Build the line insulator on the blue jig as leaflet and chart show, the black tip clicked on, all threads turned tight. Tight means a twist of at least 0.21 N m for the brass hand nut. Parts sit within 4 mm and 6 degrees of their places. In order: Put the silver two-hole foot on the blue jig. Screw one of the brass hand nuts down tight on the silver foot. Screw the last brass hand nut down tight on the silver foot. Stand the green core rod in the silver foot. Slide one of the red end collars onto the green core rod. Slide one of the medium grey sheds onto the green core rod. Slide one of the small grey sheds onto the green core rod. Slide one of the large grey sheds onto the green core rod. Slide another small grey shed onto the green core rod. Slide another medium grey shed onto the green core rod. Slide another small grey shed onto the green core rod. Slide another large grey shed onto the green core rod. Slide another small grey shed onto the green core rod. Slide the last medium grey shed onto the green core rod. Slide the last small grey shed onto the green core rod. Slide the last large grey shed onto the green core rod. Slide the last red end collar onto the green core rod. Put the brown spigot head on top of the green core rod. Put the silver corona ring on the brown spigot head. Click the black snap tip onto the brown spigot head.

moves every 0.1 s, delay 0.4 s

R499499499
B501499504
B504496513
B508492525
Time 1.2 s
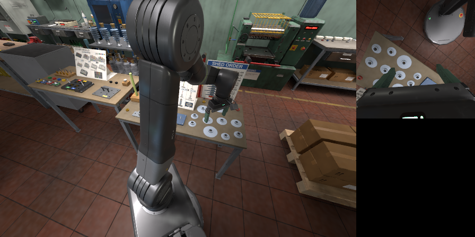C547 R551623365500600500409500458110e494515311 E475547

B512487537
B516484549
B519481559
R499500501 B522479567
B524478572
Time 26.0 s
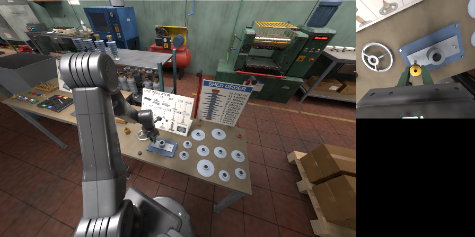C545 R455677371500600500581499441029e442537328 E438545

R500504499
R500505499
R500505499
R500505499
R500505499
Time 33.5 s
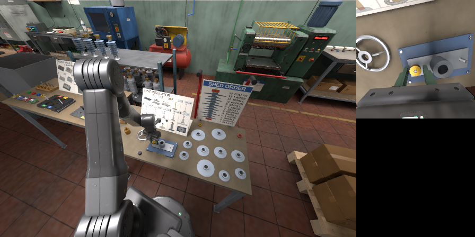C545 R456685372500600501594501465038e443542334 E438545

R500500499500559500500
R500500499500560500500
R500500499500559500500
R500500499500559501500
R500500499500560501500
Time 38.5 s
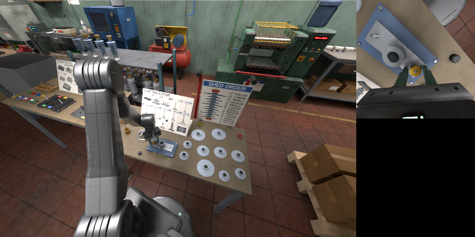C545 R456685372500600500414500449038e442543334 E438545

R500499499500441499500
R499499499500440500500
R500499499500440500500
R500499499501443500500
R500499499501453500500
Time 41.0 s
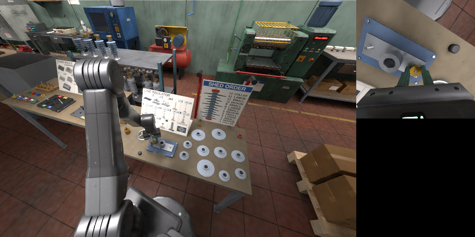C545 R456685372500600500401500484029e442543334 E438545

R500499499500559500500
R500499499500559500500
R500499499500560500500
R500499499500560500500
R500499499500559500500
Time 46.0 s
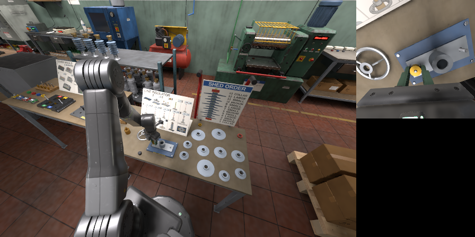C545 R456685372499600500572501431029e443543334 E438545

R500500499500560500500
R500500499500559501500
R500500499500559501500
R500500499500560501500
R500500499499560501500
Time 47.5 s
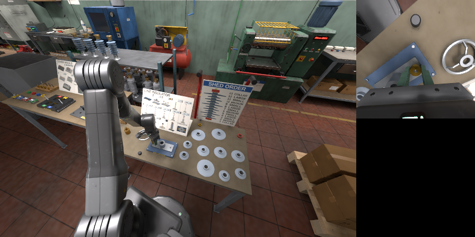C545 R456686372500600500433500574029e442543334 E438545

R500500499500560501500
R500500499500558500500
R500500499500547500500
R500500499500534500500
R500500499500518500500
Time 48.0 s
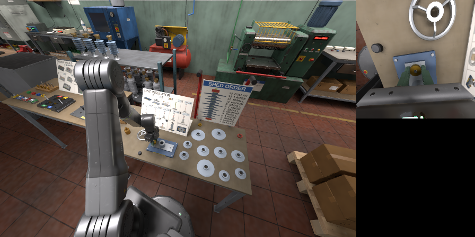C545 R456686372500600500547500588029e443543334 E438545

R500500499500506500500
hold
hold
R500499499500489500510
R500499499500475500509
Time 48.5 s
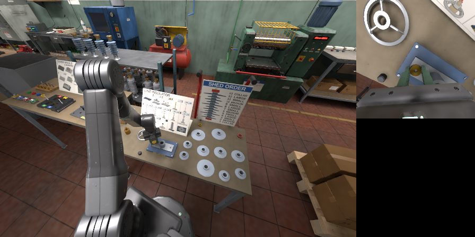C545 R456686372500600501594500533029e442543334 E438545

R500499499500461500500
R500499499500450500500
R500500499500445500500
R500500500500445500500
R500499499500445499500
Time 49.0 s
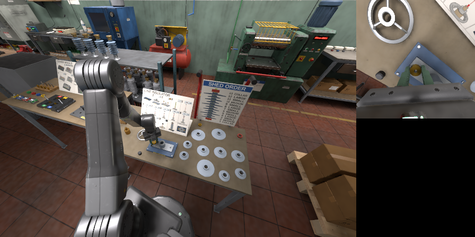C545 R456686372500600501588500548029e442543334 E438545

R500499499501444499500
R499499499500444500500
R500500499500445500500
R500500499500445500500
R500499499500445500500
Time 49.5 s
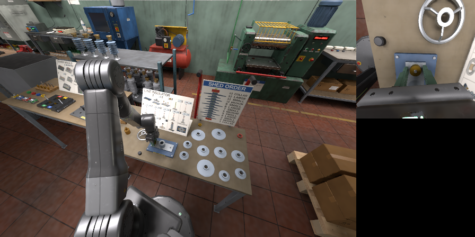C545 R456686372499600500519500598038e442543334 E438545

R500499500500444500500
R500499499500444500500
R500500499500445500500
R500499499501445500500
R500499499501444500500
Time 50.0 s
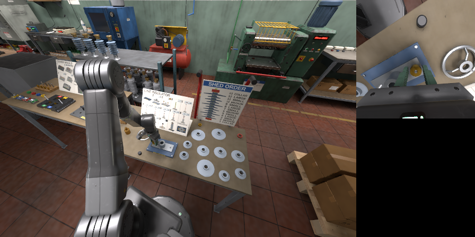C545 R456686372500600500419499558038e442543334 E438545

R500499499501444499500
R500500500500445499500
R500500499500445499500
R500500499500445500500
R500499499500444500500
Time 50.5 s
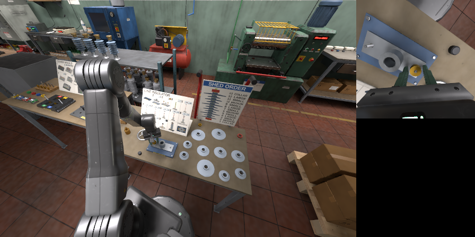C545 R456686372499600500409499459038e443543334 E438545

R500499499501444500500
R499499499501445500500
R500499499500445500500
R500499500500446499500
R500500499501456500500
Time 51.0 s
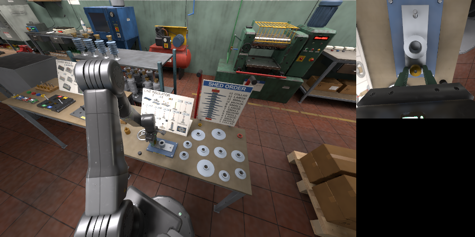C545 R456686372500600500488500401038e442543335 E438545

R500500499500468500500
R500499499500483500500
hold
hold
hold
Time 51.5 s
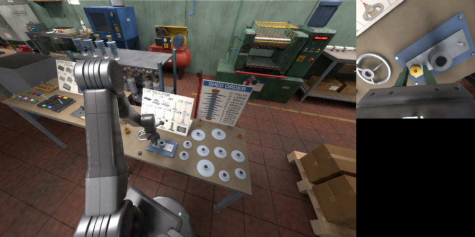C545 R456686372500600500575501434038e442543334 E438545

hold
hold
R500500500
hold
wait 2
R499499499500511500477
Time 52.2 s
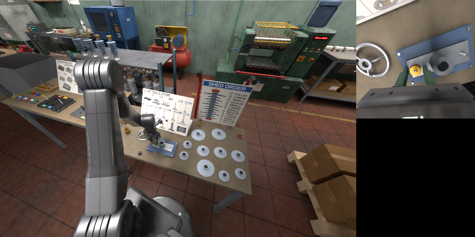C545 R456686372499600500584501446038e442543334 E438545

R499499499500525500500
R500500499500539500500
R500500500500549500500
R500500500500554500500
R500500500500556500500
R500500499500556500500
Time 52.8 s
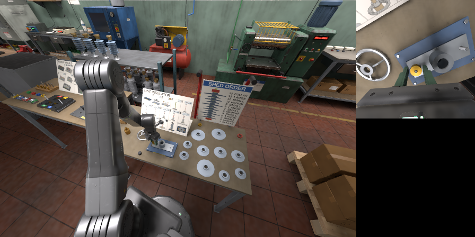C545 R456686372499600500577501436037e442543334 E438545

R500500499500555500500
R500500499500555500500
R500500499500556500500
R500500499500556501500
R500500499500555501500
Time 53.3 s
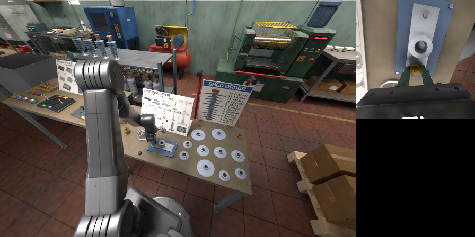C545 R456686372500600500484500401029e442543335 E438545

R500500498500555500500
R500500498500556501500
R499500498500556501500
R499500498499556501500
R499500498499556501500
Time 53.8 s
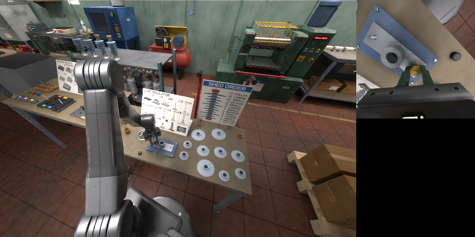C545 R456686372500600501407500463029e442543335 E438545

R499500498500555501500
R499500499500555501500
R499500499500556501500
R499500499500556501500
R499500499500556500500
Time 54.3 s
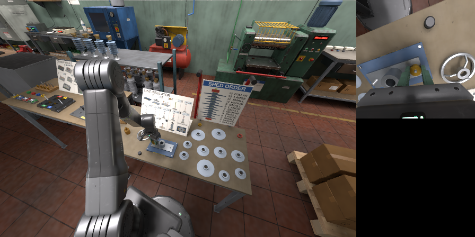C545 R456686372500600500421500561028e442543335 E438545

R498500499500556500500
R499500499500554501500
R501499499500481500500
hold
hold
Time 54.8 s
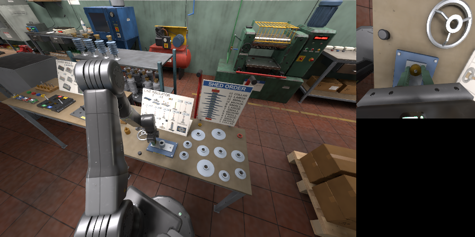C545 R456686372500600500512500599029e442543335 E438545

hold
hold
R501499499500505500500
R501498498500510500500
R501498498500508499500
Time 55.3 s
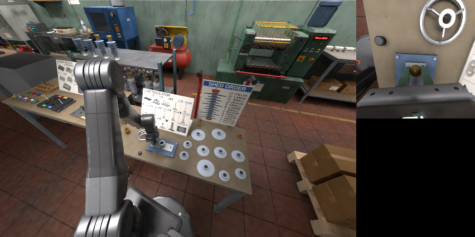C545 R456686372500600500517500599028e442543335 E438545

hold
hold
hold
R501498498500506500500
R501498498500511500500
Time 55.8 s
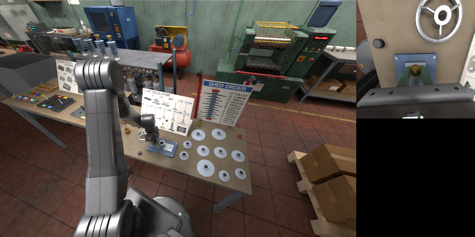C545 R456686372500600500525500597027e442543334 E438545

R501498498500508500500
hold
hold
R501498498500506500500
R501498498500511500500
R501498498500509500500
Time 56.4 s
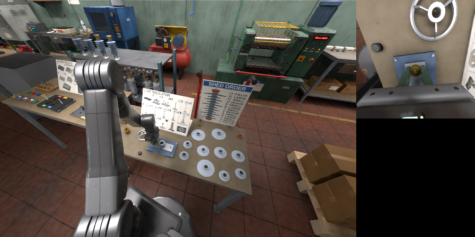C545 R456686372500600500535500594027e442543334 E438545

hold
hold
R500499499500500500500
hold
hold
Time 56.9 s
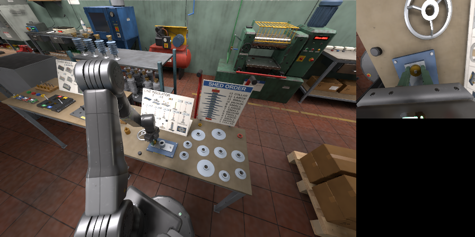C545 R456686372500600500545500589027e442543334 E438545

hold
R501499499500491500511
R501498498500481500500
R501498498500470500500
R501498498500461500500
R500499499500457500500
R500500500500458500500
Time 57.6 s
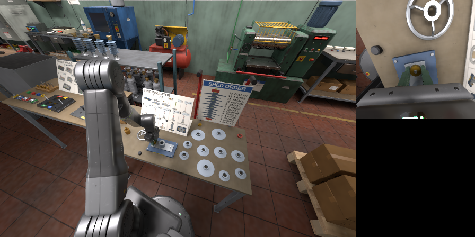C545 R456686372500600500537500593027e442543335 E438545

R500500500500465500500
R500499499500475500500
R500499499500487500500
hold
hold
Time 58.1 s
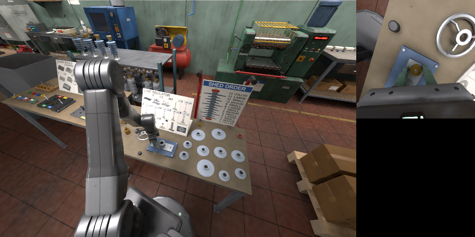C545 R456686372500600500474500597038e442543335 E438545

hold
R499499499501512500477
R499499499501526500500
R500500499500541500500
R500500499500552500500
R500500498500557500500
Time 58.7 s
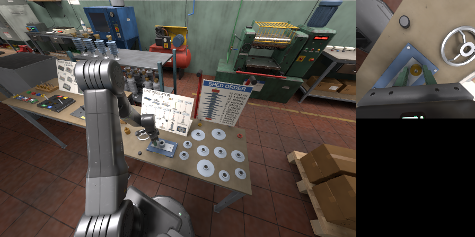C545 R456686372500600500452500588038e442543335 E438545

R500500498500556500500
R500499499500495500500
hold
hold
hold
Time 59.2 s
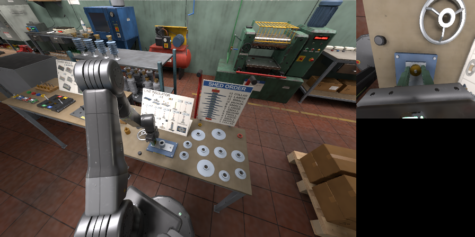C545 R456686372500600500527500596030e442543334 E438545

hold
R499499499500506500500
R499499499500511500500
R499499498500508500500
hold
hold
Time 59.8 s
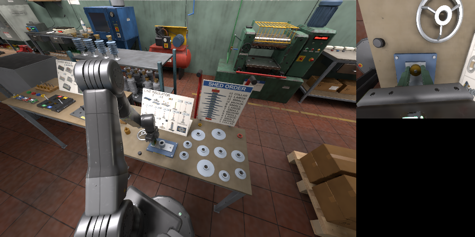C545 R456686372500600500523500597028e442543334 E438545

R500499498500506500500
R500499498500511500500
R500499498500508500500
hold
hold
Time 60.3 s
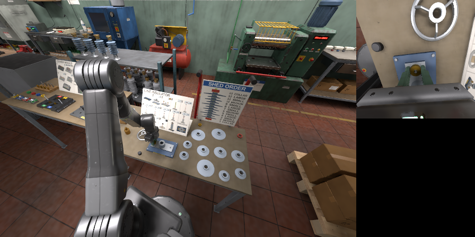C545 R456686372500600500533500594027e442543334 E438545

R499499498500507500500
R499499498500512500500
R500499498500509500500
hold
hold
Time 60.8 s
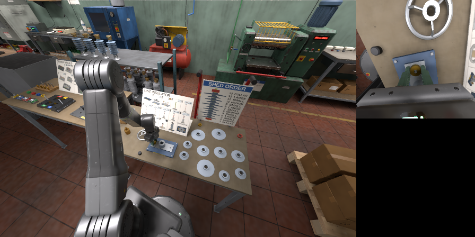C545 R456686372500600500542500591027e442543334 E438545

R500499498500491500511
R500499498500480500500
R500499498500467500500
R500499498500458500500
R500499499500453500500
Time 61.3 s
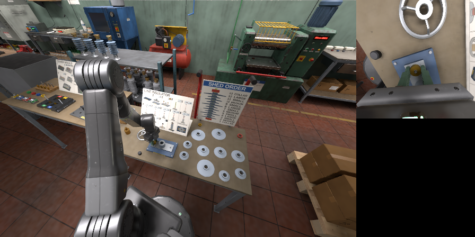C545 R456686372500600500552500586027e442543334 E438545

R500500500500454500500
R500500500500463500500
R500499499500474500500
R500499499500486500500
R500499499500495500500
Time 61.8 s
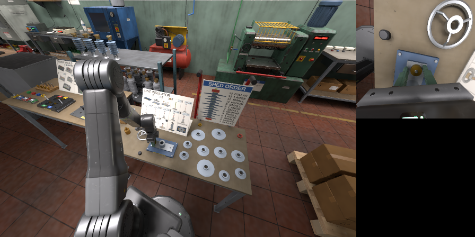C545 R456686371500600500501500600038e442543334 E438545

hold
hold
R499500499500513500477
R499500499500527500500
R500500499500541500500
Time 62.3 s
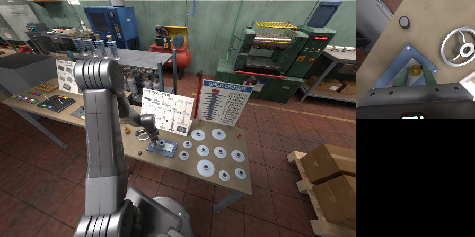C545 R456686372500600500452500588038e442543334 E438545

R500499499500552500500
R500499499500557500500
R500499498500556500500
R500499499500483500500
hold
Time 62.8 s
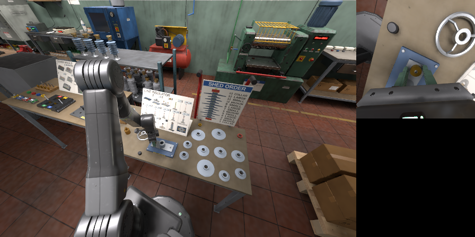C545 R456686372500600500486500599032e442543335 E438545

hold
hold
hold
R500500499500506500500
R500500498500511500500
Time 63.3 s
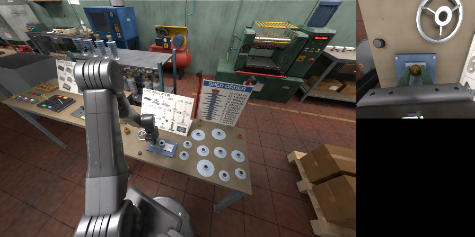C545 R456686372500600500517500599027e442543335 E438545

R500500498500508500500
hold
hold
R500500498500506500500
R500500498500511500500
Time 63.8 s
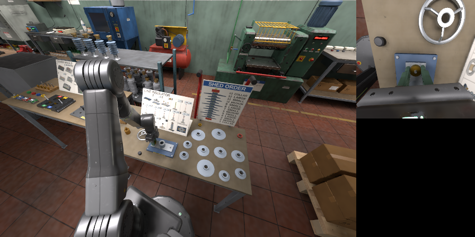C545 R456686372500600500521500598027e442543335 E438545

R500500498500509500500
hold
hold
R500500498500506500500
R500500498500511500500
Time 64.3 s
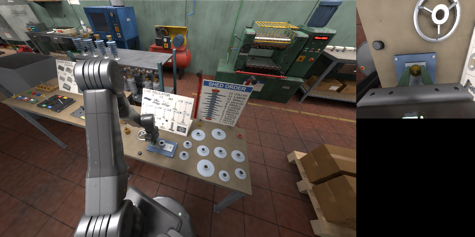C545 R456686372500600500531500595027e442543334 E438545

R500500498500508500500
hold
hold
R500500498500492500511
R500500498500482500500
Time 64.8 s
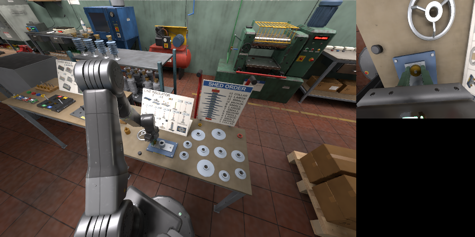C545 R456686372500600500541500591027e442543334 E438545

R500500498500471500500
R500499499500462500500
R500499499500458500500
R500499500500459500500
R500500499500467500500
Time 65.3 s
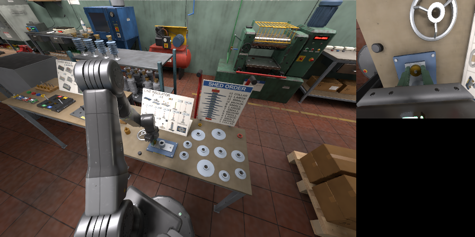C545 R456686372500600500535500594028e442543335 E438545

R500500499500476500500
R500499499500487500500
hold
hold
hold
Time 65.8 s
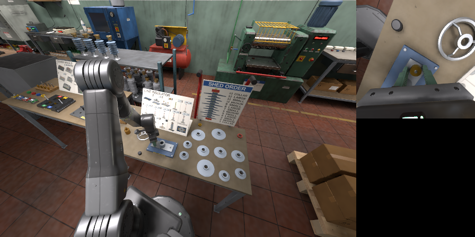C545 R456686372500600500463500593038e442543335 E438545

R500500499501512500477
R500500499501526500500
R500499499500541500500
R500499499500552500500
R500499498500558500500
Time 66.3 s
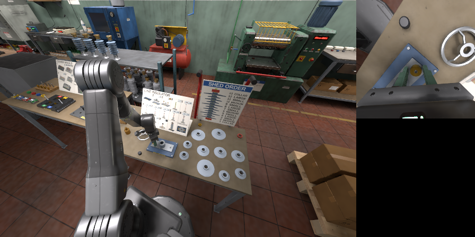C545 R456686372500600500454500589038e442543335 E438545

R500499499500486500500
hold
hold
hold
hold
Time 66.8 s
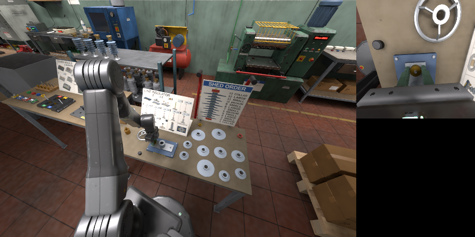C545 R456686372500600500528500596030e442543334 E438545

R500499499500506500500
R500499498500510500500
R500499498500509500500
hold
hold
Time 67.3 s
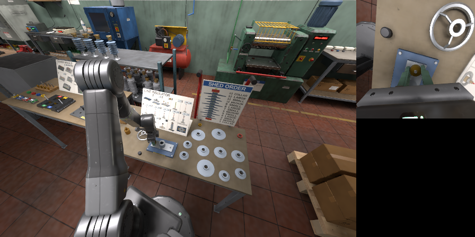C545 R456686372500600500494500600027e442543335 E438545

R500499498500502500513
hold
hold
hold
hold
R500495500
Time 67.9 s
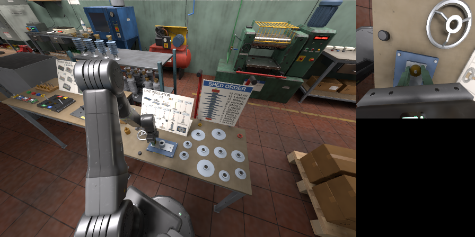C545 R456686372500600500502500600027e442543334 E438545

R500491500
R500489499
R500490499
R500493499
R500496499
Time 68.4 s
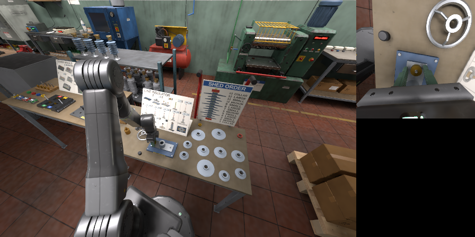C545 R456685371500600500504500600040e442543334 E438545

R500497500
hold
hold
hold
R500494499500501501504
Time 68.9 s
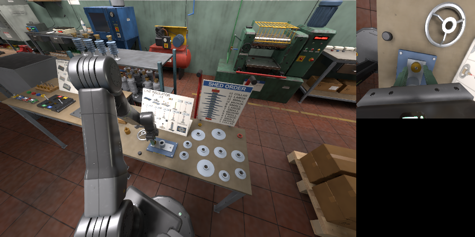C545 R456681371500600500504500600040e442540331 E438545

R502486500
R510476503500504503500
R521470506500507506500
R536471511501510509500
R549475515502513511500
R556482515502516512500
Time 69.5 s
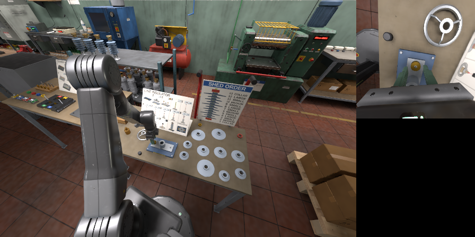C545 R456678372499600500505500600040e443538329 E438545

R559487514503518512500
R560491513504519512500
R560492514506520512500
R559494517507520511500
R558496521507519511500
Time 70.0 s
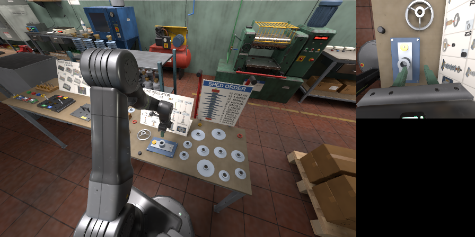C545 R474665378485599503522500598044e461534324 E438545

R555500528507516510500
R552503534507513508500
R547507539506510507500
R543512542506507506500
R537519544505503504500
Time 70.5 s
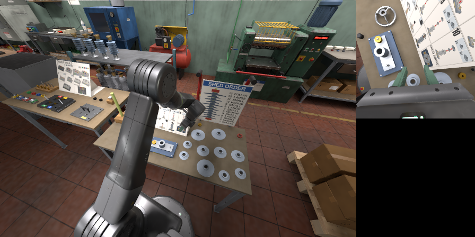C545 R509661388466591524558500581044e485541324 E438545

R531524542504501503500
R522528534503500502500
R515529524502500501500
R507523514502500500500
R501516506
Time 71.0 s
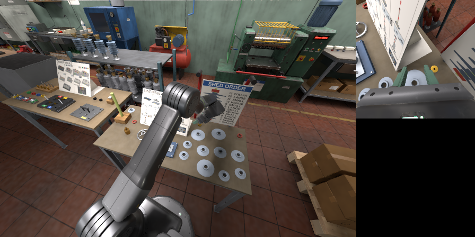C545 R534666409460583538570501571044e502563332 E438545

R499509502
R498505501
hold
hold
R499499499
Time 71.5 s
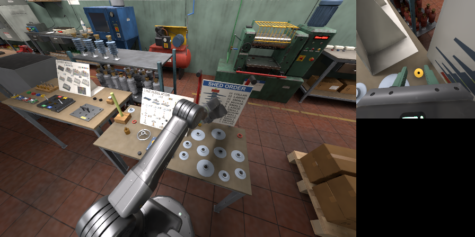C545 R542679420458581541570501571044e509584339 E438545

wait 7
R498499500
hold
hold
hold
R501503500
